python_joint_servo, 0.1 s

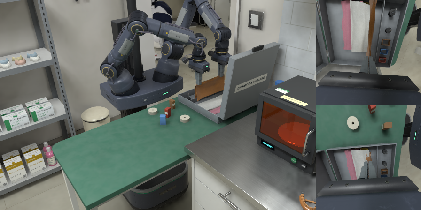R joints -37 51 16 81 -28 69 -28, 397 136 153, 0 -1 -100, -100 -3 0, 2. L joints 7 11 0 110 -24 58 -82, 391 297 153, 0 0 -100, -100 -3 0, 2. Torso joints 533. Base. Camera 1493 -766 804, -76 44 -48, 53 84 -6
right.servo_j([-0.652, 0.883, 0.287, 1.407, -0.481, 1.204, -0.485])
right.gripper.move(0.002)
left.servo_j([0.118, 0.200, 0.001, 1.925, -0.415, 1.015, -1.436])
left.gripper.move(0.002)
torso.move(0.533)
base.move(0.000, 0.000, 0.000)

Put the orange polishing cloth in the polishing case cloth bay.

right.servo_j([-0.649, 0.896, 0.282, 1.422, -0.488, 1.173, -0.479])
right.gripper.move(0.000)
left.servo_j([0.124, 0.219, -0.005, 1.940, -0.426, 0.978, -1.428])
left.gripper.move(0.005)
